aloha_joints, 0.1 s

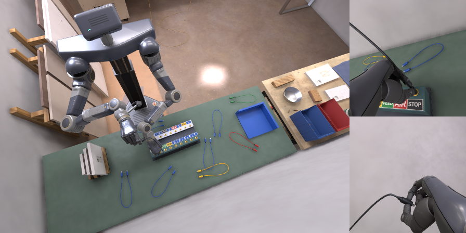R joints 21 83 -71 103 0 -70 74, 638 12 1352, 81 17 -56, 56 5 83, 1, tips 18 35 105, 20 56 106, 6 45 63, -10 43 56, -22 42 51. L joints 12 55 -73 74 11 -76 87, 640 38 977, 16 -17 -97, -90 -42 -8, 0, tips 15 -38 125, 16 -57 127, 7 -44 72, -10 -41 64, -22 -39 58. Torso joints 693. Base. Camera 826 109 2131, -32 13 -94, 34 94 1
[0.215, 0.964, -1.269, 1.296, 0.193, -1.334, 1.521, 0.00, 0.015, -0.038, 0.125, 0.016, -0.057, 0.127, 0.007, -0.044, 0.072, -0.010, -0.041, 0.064, -0.022, -0.039, 0.058, 0.372, 1.452, -1.231, 1.800, 0.001, -1.228, 1.284, 0.01, 0.018, 0.035, 0.105, 0.020, 0.056, 0.106, 0.006, 0.045, 0.063, -0.010, 0.043, 0.056, -0.022, 0.042, 0.051, 0.693, 0.000, 0.000, 0.000]

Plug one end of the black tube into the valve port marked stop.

[0.215, 0.965, -1.269, 1.297, 0.193, -1.335, 1.521, 0.00, 0.015, -0.035, 0.124, 0.016, -0.059, 0.126, 0.007, -0.044, 0.073, -0.010, -0.040, 0.064, -0.021, -0.039, 0.058, 0.374, 1.451, -1.232, 1.800, 0.001, -1.227, 1.284, 0.00, 0.020, 0.049, 0.098, 0.021, 0.043, 0.098, 0.006, 0.044, 0.063, -0.011, 0.043, 0.056, -0.022, 0.042, 0.051, 0.693, 0.000, 0.000, 0.000]
